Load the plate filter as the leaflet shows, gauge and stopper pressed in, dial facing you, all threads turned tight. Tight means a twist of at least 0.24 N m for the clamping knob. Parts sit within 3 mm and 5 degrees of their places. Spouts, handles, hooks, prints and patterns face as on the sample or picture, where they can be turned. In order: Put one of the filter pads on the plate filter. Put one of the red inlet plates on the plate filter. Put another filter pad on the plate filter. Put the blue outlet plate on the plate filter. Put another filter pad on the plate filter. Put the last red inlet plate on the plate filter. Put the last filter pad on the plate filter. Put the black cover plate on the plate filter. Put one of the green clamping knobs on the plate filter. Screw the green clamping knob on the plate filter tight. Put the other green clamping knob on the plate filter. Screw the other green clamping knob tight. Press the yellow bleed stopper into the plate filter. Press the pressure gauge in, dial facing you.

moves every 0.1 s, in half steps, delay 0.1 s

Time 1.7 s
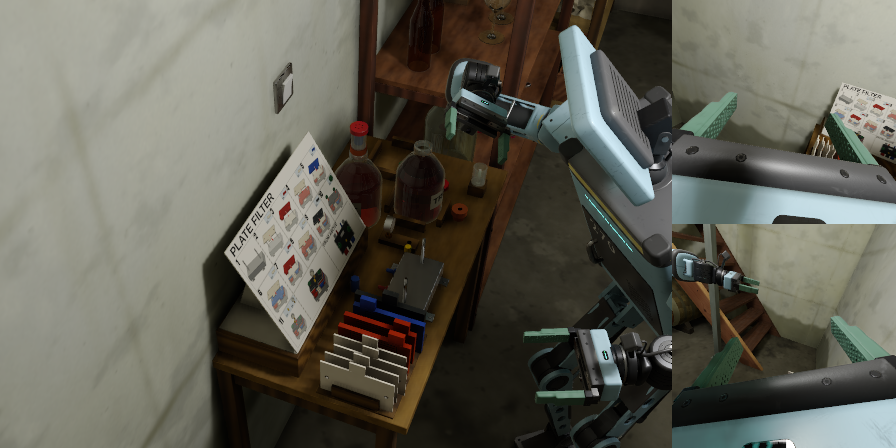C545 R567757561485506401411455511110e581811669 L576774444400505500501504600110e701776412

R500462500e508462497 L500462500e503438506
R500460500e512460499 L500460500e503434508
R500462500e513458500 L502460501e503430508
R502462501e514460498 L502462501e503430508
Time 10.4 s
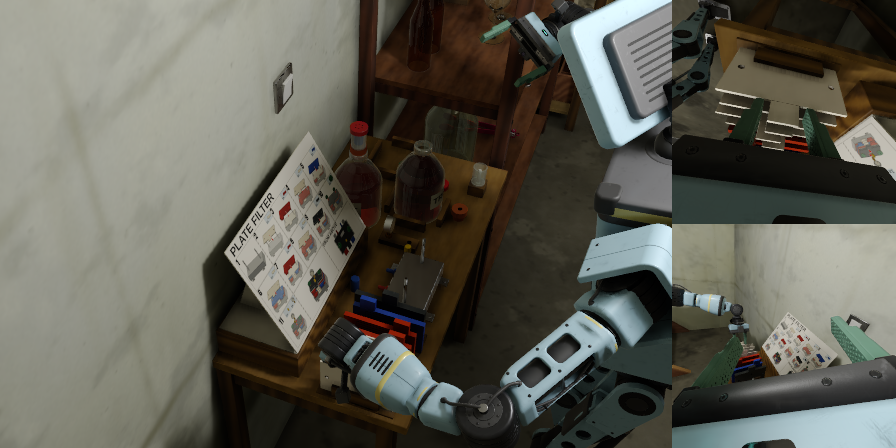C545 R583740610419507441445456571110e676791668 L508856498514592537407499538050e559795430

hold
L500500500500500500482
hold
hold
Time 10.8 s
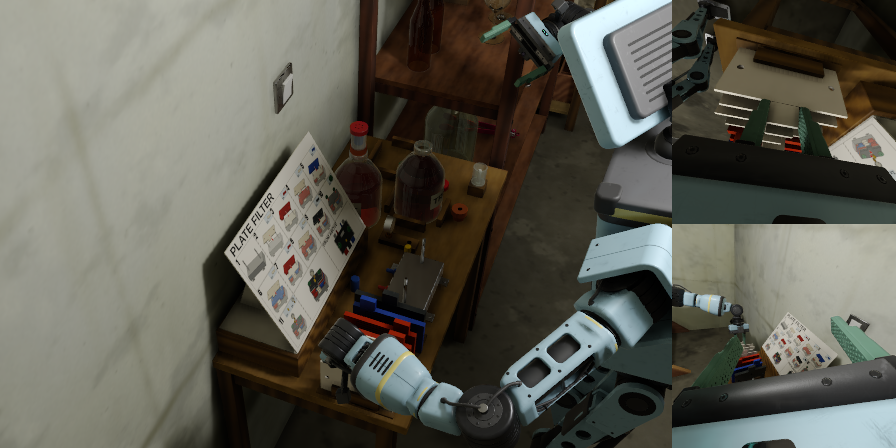C545 R583740610419507441445456571110e676791668 L507856498514592537407499538035e560795430

hold
L500498500500500500495
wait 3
L498492499
L498478499
L500454500
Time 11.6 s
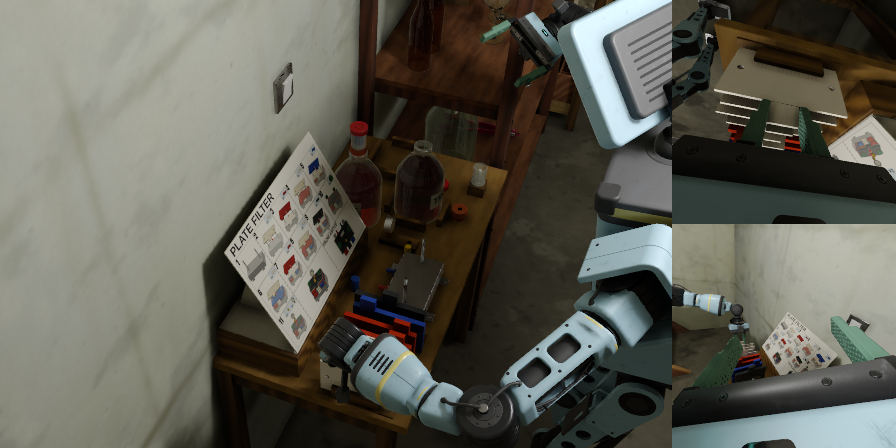C545 R583740610419507441445456571110e676791668 L507854498514592537407499538035e559795430

L500432500
L500412500
L501402503
L503404504496502503500e491464495
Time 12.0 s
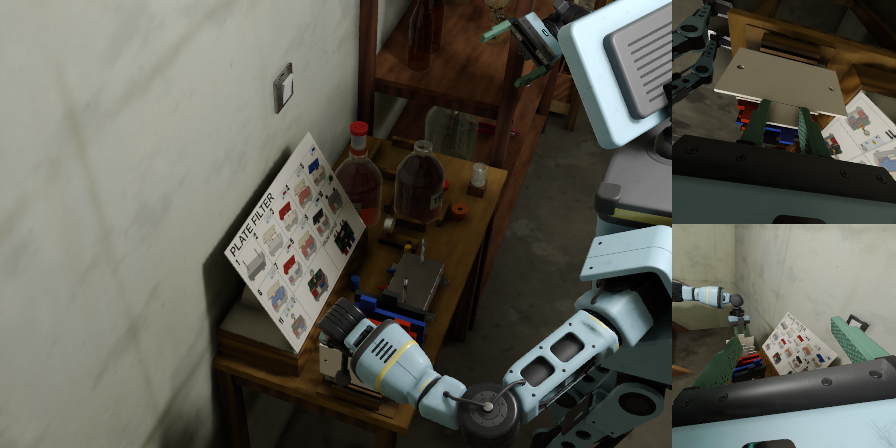C545 R583740610419507441445456571110e676791668 L507838498514592537407499537035e559790428

L504414509497506505500e491466500
L512438520494510511500
L521458529492514519500
L528480537490518524500
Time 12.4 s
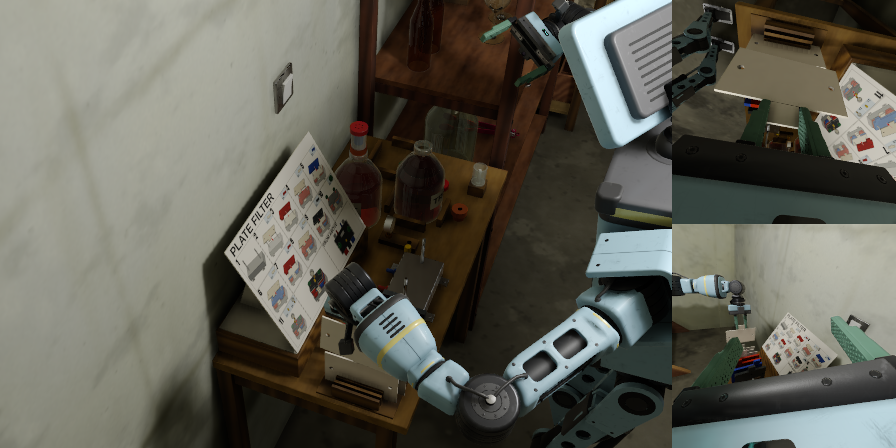C545 R583740610419507441445456571110e676790668 L510822501509594533410494543035e557784428

L528488542488522528500
L530496543488522528500
L530498543488522528500
L530500543488522528500
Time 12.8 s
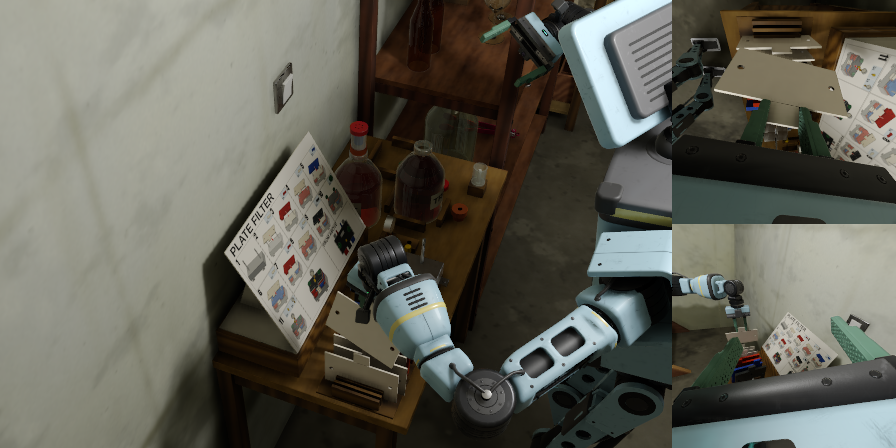C545 R583740610419507441445456571110e676791668 L516820510494597524420480557035e556783430

L528500542489522526500
L527502543489522526500
L529504544488522528500
L529504544487520529500
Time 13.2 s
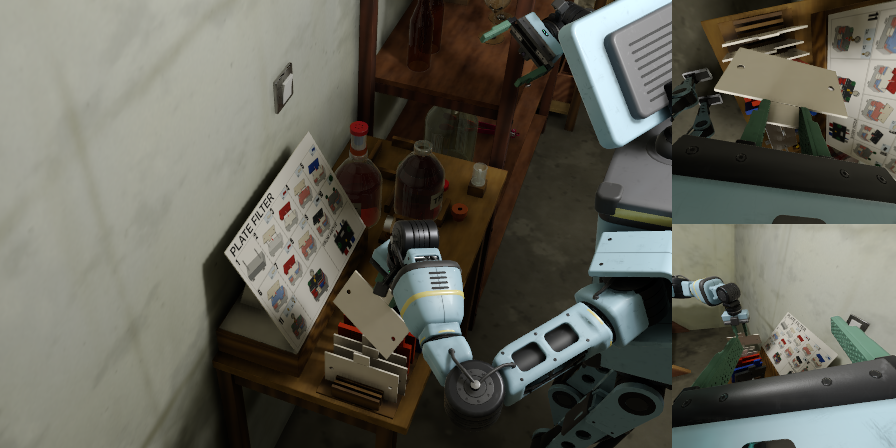C545 R583740610419507441445456571110e676790668 L522820519477596518436471571035e553785435

L529504544488520528500
L530508543489522526500
L530510543488522528500
L529512544488522528500
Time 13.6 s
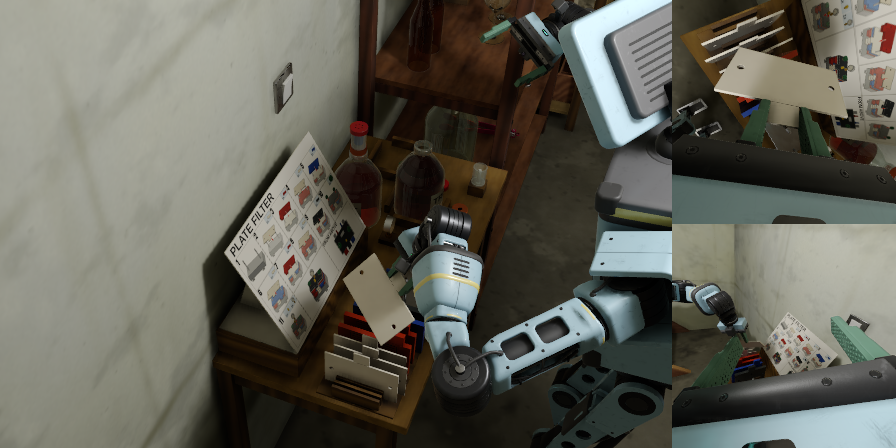C545 R583740610419507441445456571110e676790668 L529821528460590515455467583035e549787444

L528514546488522528500
L529516544488522528500
L530516545488522528500e485510558
L530516545488520528500
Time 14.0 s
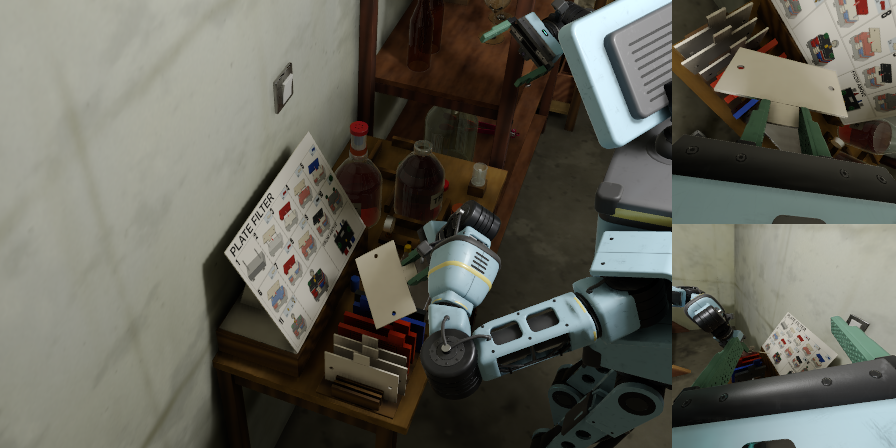C545 R583740610419507441445456571110e676790668 L535824538443581515477467592035e547791455

L530516545488520528500
L530514547488522528500
L530516547488522528500
L530516547488522528500
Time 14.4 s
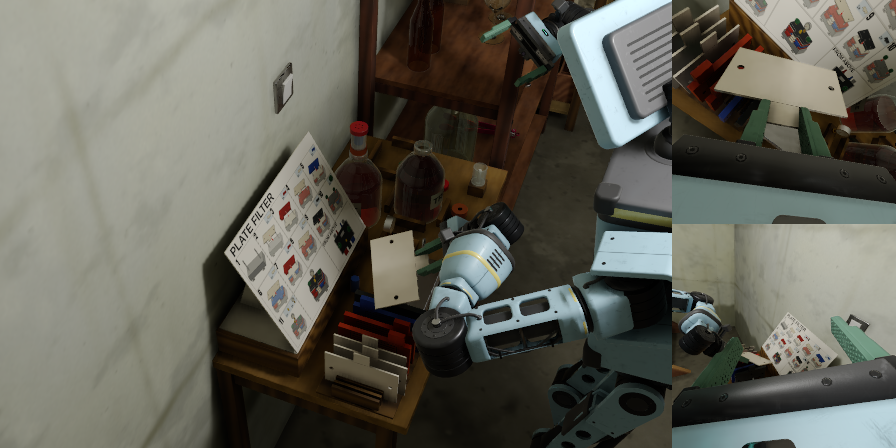C545 R583740610419507441445456571110e676791668 L542828548430569518498473596035e545793469

L532514546488522528500
L532514546488522528500
L531516548488522528500
L531516548488520528500
